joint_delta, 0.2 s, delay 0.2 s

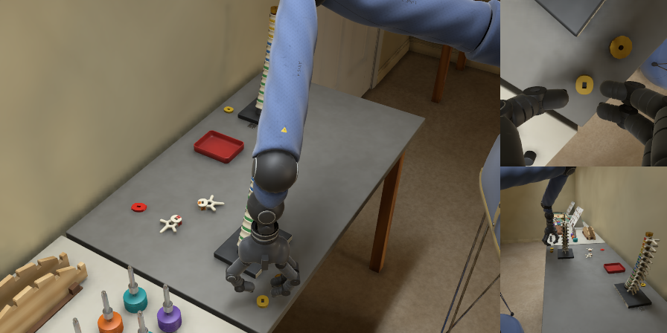R joints 107 2 -125 102 -54 9 1, 669 126 46, 1 -1 -100, -99 -13 -1, 35, tips 0 -29 158, 15 28 161, -15 27 160. Torso joints 617. Base. Camera 597 1093 1183, 8 -78 -62, -99 -11 0

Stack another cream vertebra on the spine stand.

R482496494489504488501499t500499500i500500500m500500500 B500500500
